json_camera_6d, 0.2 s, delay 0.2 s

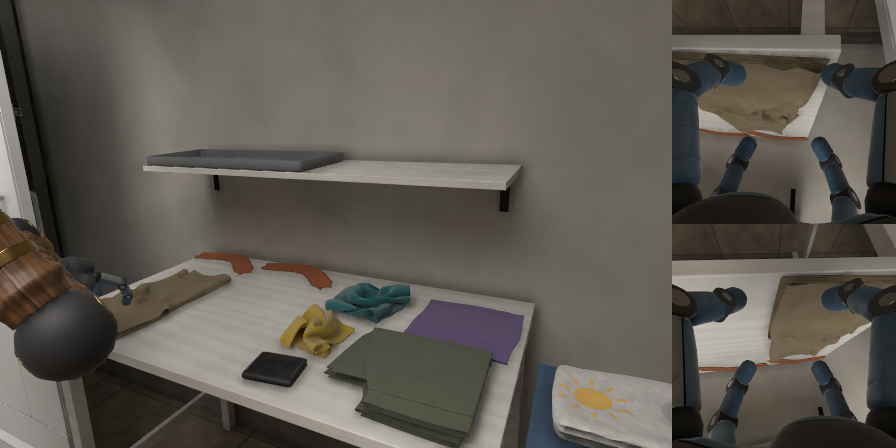R -561 206 1061, 14 63 77, -40 -67 62, 110, tips 0 -65 179, 64 0 179, 0 65 179, -64 0 179. L -770 185 1169, 40 65 65, -86 52 1, 110, tips 0 65 179, 65 0 179, 0 -65 179, -65 0 179. Base. Camera 545, -3 -97 -25
{"right": {"position": [-0.561, 0.206, 1.061], "rotation": [-0.907, 0.393, -0.151, -0.396, -0.673, 0.624], "gripper": 0.110, "thumb": [0.000, -0.065, 0.179], "index": [0.064, 0.000, 0.179], "middle": [0.000, 0.065, 0.179], "ring": [-0.064, 0.000, 0.179]}, "left": {"position": [-0.770, 0.185, 1.169], "rotation": [0.328, 0.556, -0.764, -0.855, 0.518, 0.011], "gripper": 0.110, "thumb": [0.000, 0.065, 0.179], "index": [0.065, 0.000, 0.179], "middle": [0.000, -0.065, 0.179], "ring": [-0.065, 0.000, 0.179]}, "base": [0.000, 0.000, 0.000]}

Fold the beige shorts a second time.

{"right": {"position": [-0.586, 0.227, 1.059], "rotation": [-0.878, 0.465, -0.115, -0.438, -0.684, 0.584], "gripper": 0.110, "thumb": [0.000, -0.064, 0.179], "index": [0.064, 0.000, 0.179], "middle": [0.000, 0.065, 0.179], "ring": [-0.064, 0.000, 0.179]}, "left": {"position": [-0.777, 0.207, 1.159], "rotation": [0.326, 0.610, -0.722, -0.844, 0.532, 0.069], "gripper": 0.110, "thumb": [0.000, 0.065, 0.179], "index": [0.065, 0.000, 0.179], "middle": [0.000, -0.065, 0.179], "ring": [-0.065, 0.000, 0.179]}, "base": [0.000, 0.000, 0.000]}
